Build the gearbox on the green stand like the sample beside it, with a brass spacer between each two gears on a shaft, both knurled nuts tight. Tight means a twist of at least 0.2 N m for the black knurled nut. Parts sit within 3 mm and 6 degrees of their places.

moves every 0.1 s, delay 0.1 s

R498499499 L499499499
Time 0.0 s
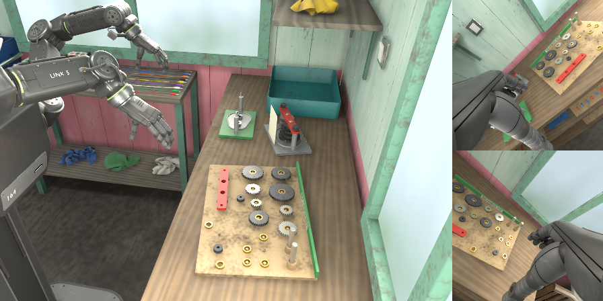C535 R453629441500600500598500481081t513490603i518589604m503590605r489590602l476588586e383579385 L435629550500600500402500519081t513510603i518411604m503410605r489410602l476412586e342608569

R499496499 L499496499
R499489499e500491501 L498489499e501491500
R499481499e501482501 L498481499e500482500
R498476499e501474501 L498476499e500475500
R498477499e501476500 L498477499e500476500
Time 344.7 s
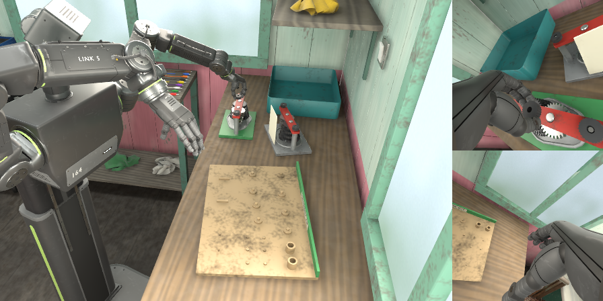C535 R474620426500600500589500454081t513490603i518589604m503590605r489590602l476588586e396567386 L512684609500600500424500435021t512477604i520443605m505443604r492465547l482465543e424613586

B500501500
B498507500
B494519499
B491533498
B488543498
L500504506t502488497m500505499r500499499 B486548499
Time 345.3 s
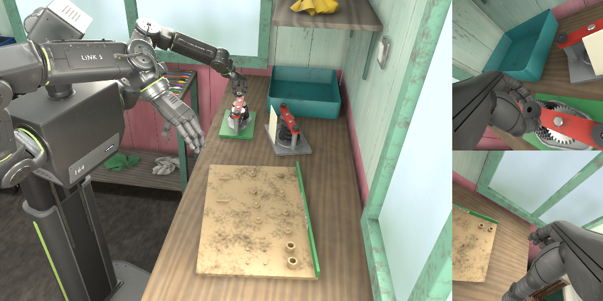C535 R475620431500600501589500454081t513490603i518589604m503590605r489590602l476588586e397566394 L513683614500600501424500435021t512477604i520443605m505443604r492465547l482465543e425613593

L500502503 B486548499
B488543498
B491534498
B494521499
hold
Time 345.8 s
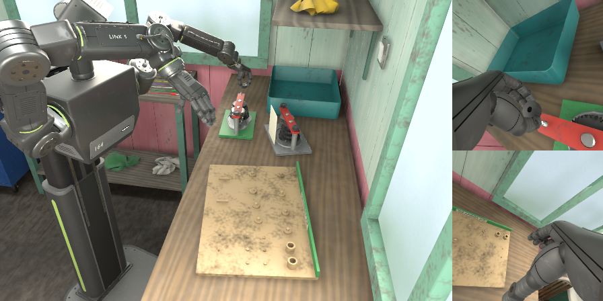C535 R480620457500600499588500453081t513490603i518589604m503590605r489590602l476588586e401567416 L520685640500600500423499436021t513477604i520443605m505443605r492464547l482465543e431612616

hold
hold
hold
hold
hold
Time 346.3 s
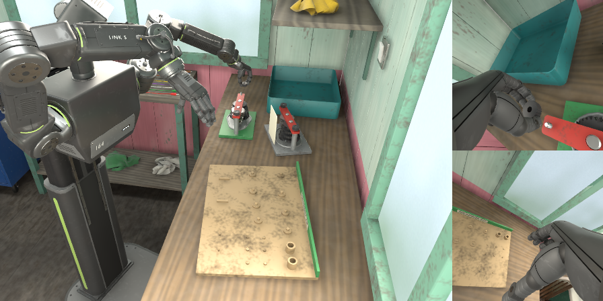C535 R480620456500600500588500453081t513490603i518589604m503590605r489590602l476588586e401567418 L519683640500600501423500436021t513477604i520443605m505443605r492464547l482465543e431612618

hold
hold
Lt500489497i500507498
hold
hold
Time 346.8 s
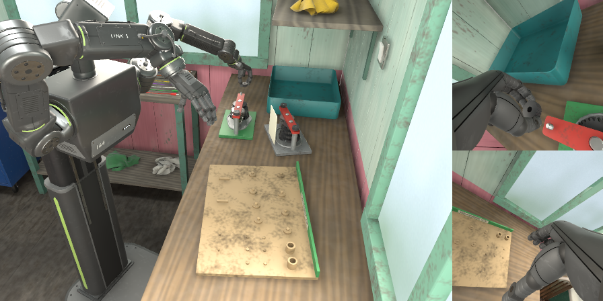C535 R480620457500600500588500453081t513490603i518589604m503590605r489590602l476588586e402567419 L520684640500600500423500436021t513477604i520443605m505443605r492464547l482465543e431612618

hold
hold
L495499497
L491498494500499500500
L488499493
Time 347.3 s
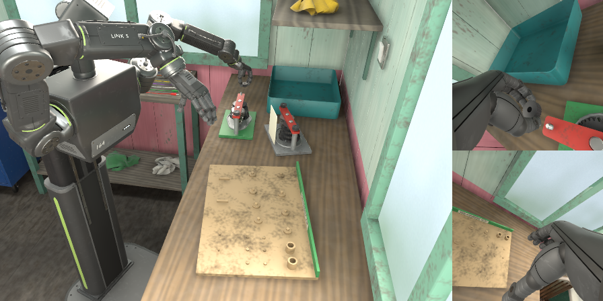C535 R480620458500600500588500453081t513490603i518589604m503590605r489590602l476588586e402567419 L520684641500600500423500436021t513477604i521444605m505443605r492464547l482465543e431612618

L488499493
L491499495
hold
hold
hold
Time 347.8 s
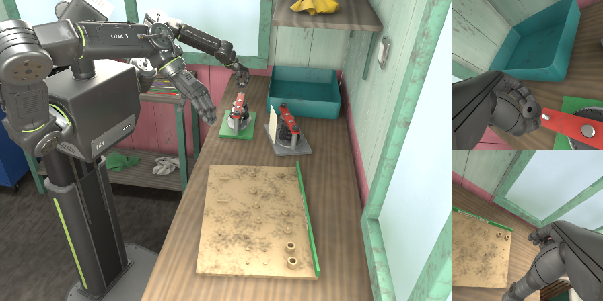C535 R480620458500600500588500453081t513490603i518589604m503590605r489590602l476588586e402567419 L516684638500600500424500435021t513477604i521444605m505443605r492464547l482465543e428611618

hold
L498500499500499499500
L498502499
L498504499
L499505500
L499505500
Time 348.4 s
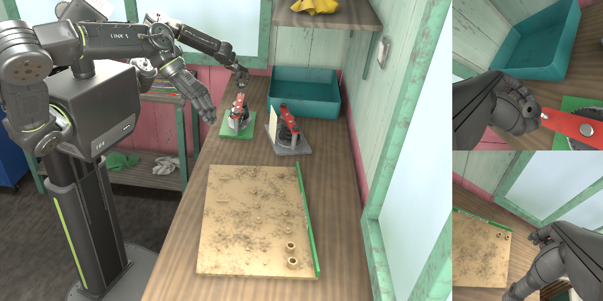C535 R480620458500600500588500453081t513490603i518589604m503590605r489590602l476588586e402567419 L516685638500600500425500434021t513477604i521444605m505443605r492464547l482465543e428611618

L499505500
L498505499
L498506499
L498506499
L499505499
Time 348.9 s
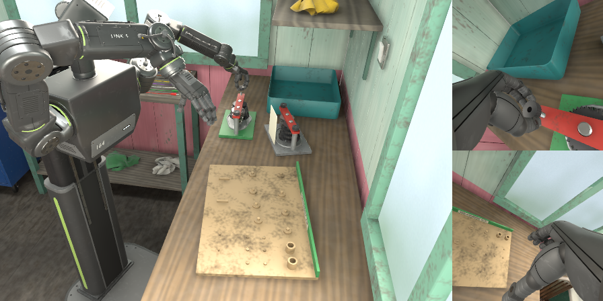C535 R480620458500600500588500453081t513490603i518589604m503590605r489590602l476588586e402567419 L516688638500600500425500434021t513477604i521444605m505443605r492464547l482465543e429612618

L499505500
L499504500
L498504500
L498503499t502489497i498506498m500506498
L499503499
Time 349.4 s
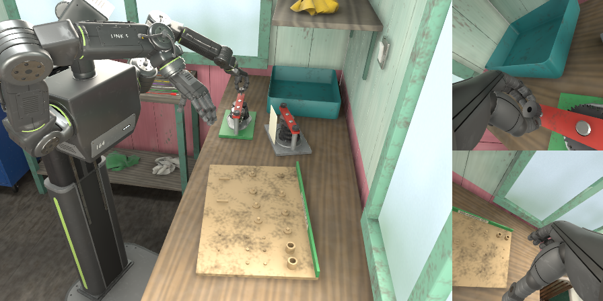C535 R480620458500600500588500453081t513490603i518589604m503590605r489590602l476588586e402567419 L516690638500600500425500434021t513477604i521444605m505443605r492464547l482465543e430613618

L499503499
L499504500
L498505500
hold
L498502499
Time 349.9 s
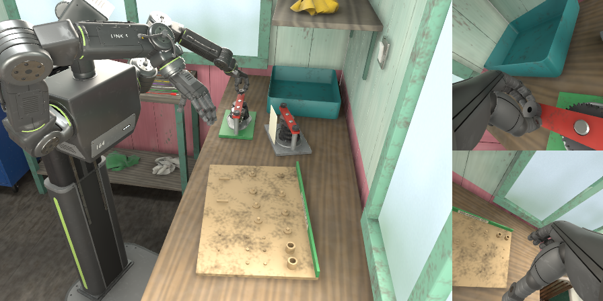C535 R480620458500600500588500453081t513490603i518589604m503590605r489590602l476588586e402567419 L516692638500600500425500434021t514477604i520444605m505444605r492464547l482465543e431613618

L499500499
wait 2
L501499501t500494499i500503499m500503499
L503500503t500499500i500501500m500501500
L505500505t500501500i500499500m500499500
L506500506t500500499i500497500m500497500
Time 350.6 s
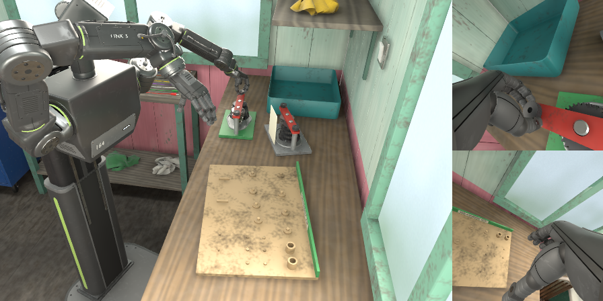C535 R480620458500600500588500453081t513490603i518589604m503590605r489590602l476588586e402567419 L516693638500600500425500434023t514479605i520444605m505444605r492464547l482465543e431614618

L506501507t500499499i500496500m500496500
L506501507t500498499i500496500m500496500
L507501507t500502499i500491500m500491500r500501503l500500502
L507501508t500506500i500487501m500487501l500501503
L507502508t499510500i500483501m500484501r500502506l500502505
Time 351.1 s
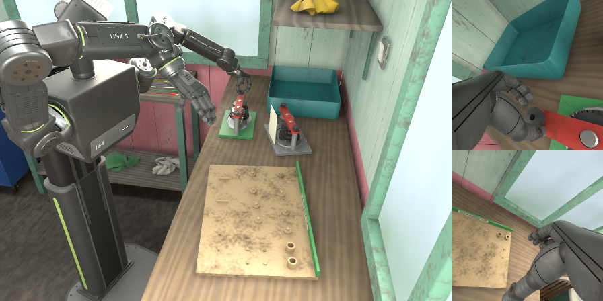C535 R480620457500600500588500453081t513490603i518589604m503590605r489590602l476588586e402567419 L519693640500600500424500434041t513492604i520438605m505438605r492464547l482465543e434615618

L506502508t499514499i500482500m500483500r500500504
L505501511t499513498m500486499r500500502l500500502
L503499515t499509498r500500502l501500501
L503498517i500498500l501500501
L504498516t499499500m500499500
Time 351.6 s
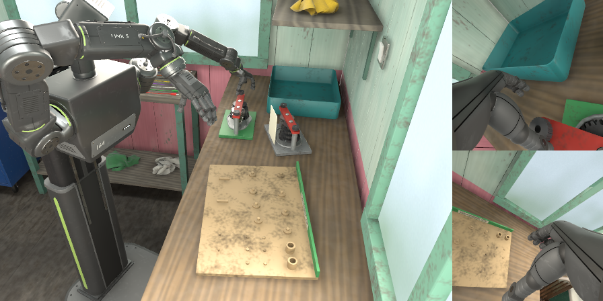C535 R480620458500600500588500453081t513490603i518589604m503590605r489590602l476588586e402567419 L522694644500600500425500434081t514513602i520415605m505415605r492466553l482467548e437616618

L508499513t499494501r500500502l500500501
L513500509t500492502l500500501
L516500502t503492502
L517499494t505491503
L516499487t508492503
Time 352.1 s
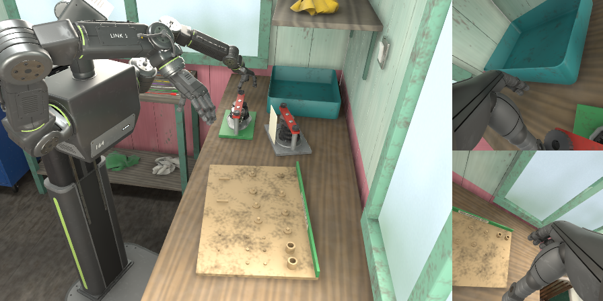C535 R480620458500600500588500453081t513490603i518589604m503590605r489590602l476588586e402567419 L525694650500600500424500435081t507510602i520415605m505414605r492466555l482467550e440618618

L513498481t510496502
L506499479t511501501
L497498481t505503500
L488498488t499504500
L482499496t497503500
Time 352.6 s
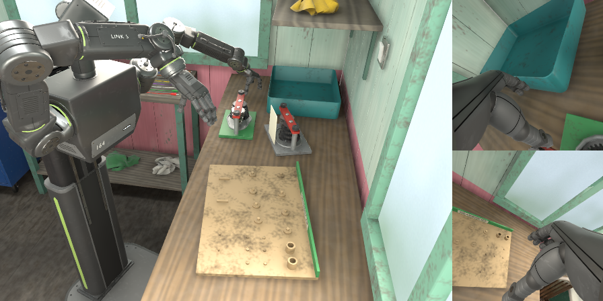C535 R480620457500600500588500453081t513490603i518589604m503590605r489590602l476588586e401567419 L529694643500600500424500435076t516503605i520415605m505414605r492466556l482467550e443619618

L480500502t497502500
L482499507
L485499511t494502499
L488499514t490502499
L493499517
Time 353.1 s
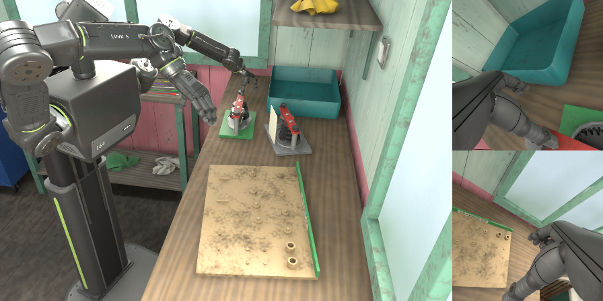C535 R480620457500600500588500453081t513490603i518589604m503590605r489590602l476588586e401567419 L524693643500600500425500434081t522508604i520415605m505414605r492466556l482467550e438616618

L499500518t487496501
L506500516t486490503
L513501510t491486504
L516500501t497489503
L516499494t503496501
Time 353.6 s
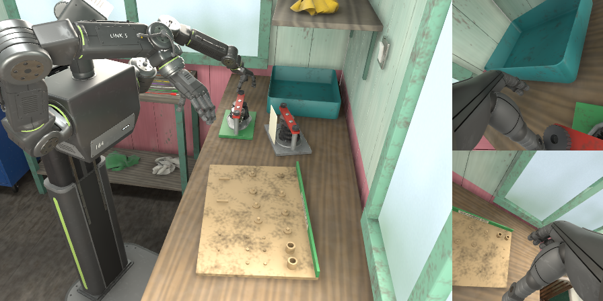C535 R480620458500600500588500453081t513490603i518589604m503590605r489590602l476588586e402567419 L524694650500600500425500434081t506508603i520415605m505414605r492466556l482467550e440617618

L513497487t506501500
L510498483t507504500
L504499481t508507499
L497499481t508508499
L488499487t506509498e489498502
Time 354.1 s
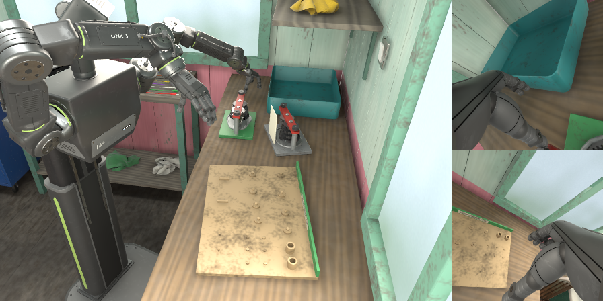C535 R480620458500600500588500453081t513490603i518589604m503590605r489590602l476588586e401567419 L530693645500600500424500435074t510501605i520415605m505414605r492466556l482467550e443619618

L481498494
L480499502t499500500
L482499507t497498501
L487500511
L490500514t492497501
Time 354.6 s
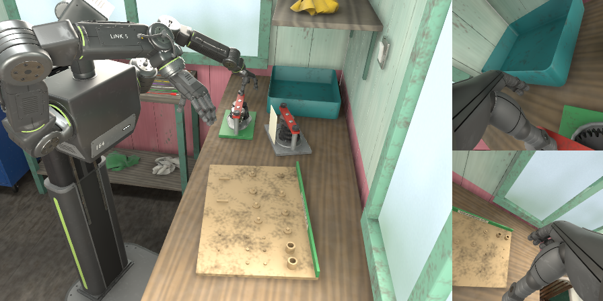C535 R480620457500600500588500453081t513490603i518589604m503590605r489590602l476588586e401567419 L524693643500600500425500434081t519509604i520415605m505414605r492466556l482467550e438617618

L495500516t490494501
L500500517t488491502
L506500515t489486504
L512500510t494484504
L516500502t500488503
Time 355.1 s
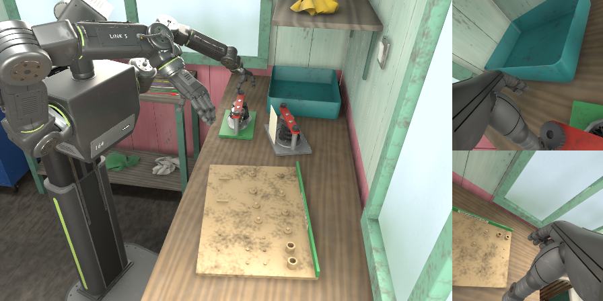C535 R480620458500600500588500453081t513490603i518589604m503590605r489590602l476588586e402567419 L522693648500600500425500434081t507511602i520415605m505414605r492466556l482467550e438617618

L516499495t503497501
L510498494t505504500
Lt505506499
Lt505506499
Lt506507499
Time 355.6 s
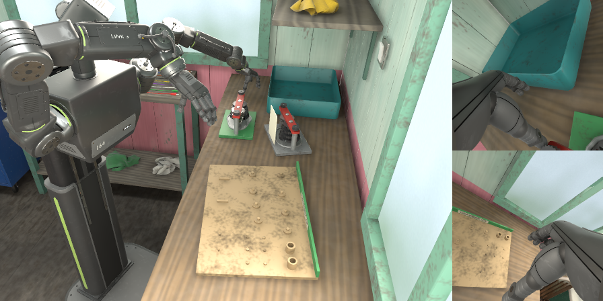C535 R480620457500600500588500453081t513490603i518589604m503590605r489590602l476588586e401567419 L528694648500600500424500434075t508501605i520415605m505414605r492466556l482467550e442619618

Lt506508499
Lt506508498
Lt505508498
Lt504509498
L499499497
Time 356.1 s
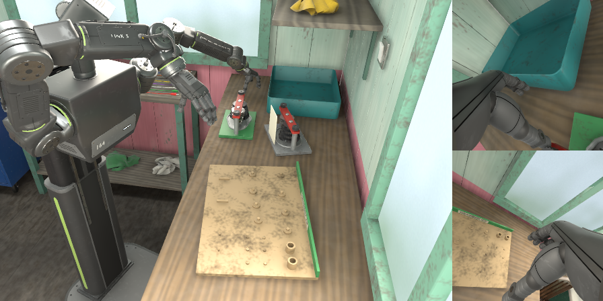C535 R480620458500600500588500453081t513490603i518589604m503590605r489590602l476588586e401567419 L529694648500600500424500435077t513504605i520415605m505414605r492466556l482467550e442619618

L502498491t503510497
L504498485
L500498481t502510496
L494499482t502511496
L486498489t498502500
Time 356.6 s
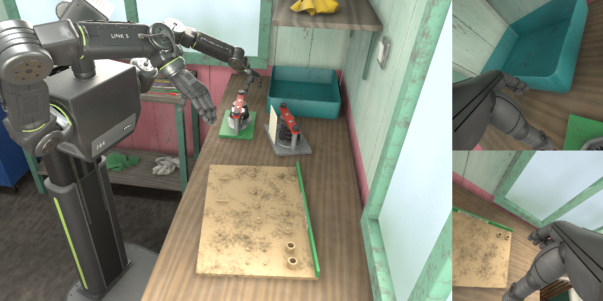C535 R480620458500600500588500453081t513490603i518589604m503590605r489590602l476588586e401567419 L530694645500600500424500435081t516509603i520415605m505414605r492466556l482467550e443619618

L482499497t497495502
L481500504
L483500508t498495502
L486500511t495496501
L490499514t492495501
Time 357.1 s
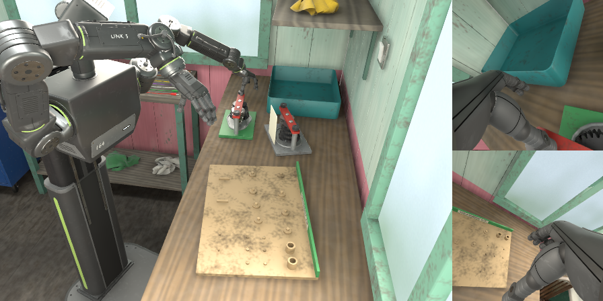C535 R480620457500600500588500453081t513490603i518589604m503590605r489590602l476588586e402567419 L525693643501600500425500434081t519510604i520415605m505414605r492466556l482467550e439617618

L495500517t490493502
L501500517t490489503
L508501515t491485504
L514501509t494483505
L517501501t500487503
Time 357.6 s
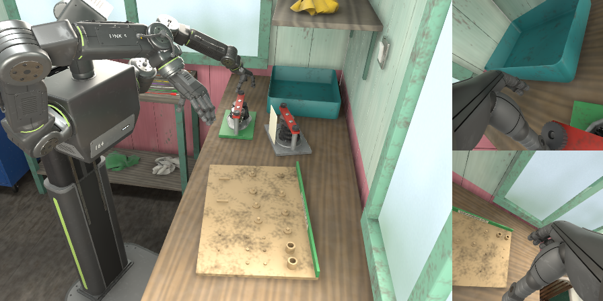C535 R480620457500600500588500453081t513490603i518589604m503590605r489590602l476588586e402567419 L522693648500600500425500434081t510514602i520415605m505414605r492466556l482467550e439617618

L516499493t502496501
L513497486t504504500
L509497482t504507499
L502499482t503506499
L495500483t503507499
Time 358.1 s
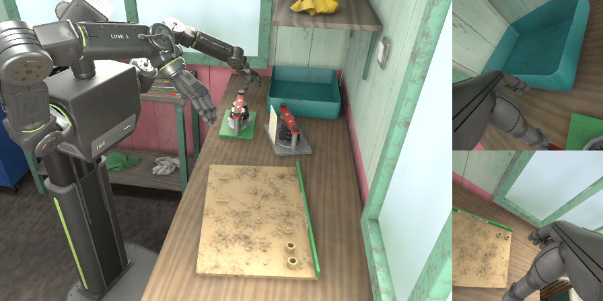C535 R480620457500600500588500453081t513490603i518589604m503590605r489590602l476588586e401567419 L529693646500600500424500434074t510501605i520415605m505414605r492466556l482467550e443619618

L486499490t502507498
L481498496t501504499
L480498503
L483499508t498501500
L486500512t494501499
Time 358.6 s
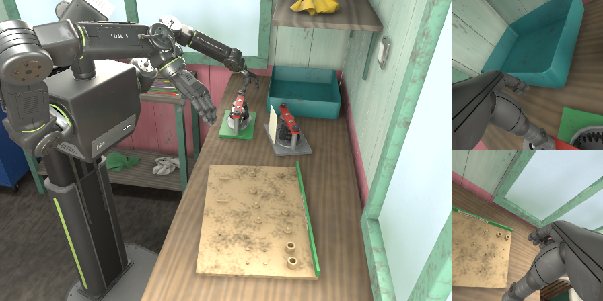C535 R480620457500600500588500453081t513490603i518589604m503590605r489590602l476588586e401567419 L526693642500600500425500434080t518507604i520415605m505414605r492466556l482467550e440617618

L490499515t491500500
L495499517t489496501
L501499516t488491503
L508500514t489487504
L514501508t494486504
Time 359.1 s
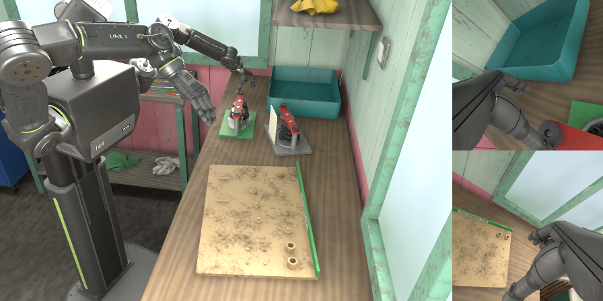C535 R480620457500600500588500453081t513490603i518589604m503590605r489590602l476588586e402567419 L522693647500600500425500434081t512516601i520415605m505414605r492466556l482467550e438616618

L517500500t499490503
L515498494t504498501
L509497494t506503500
hold
Lt506506499
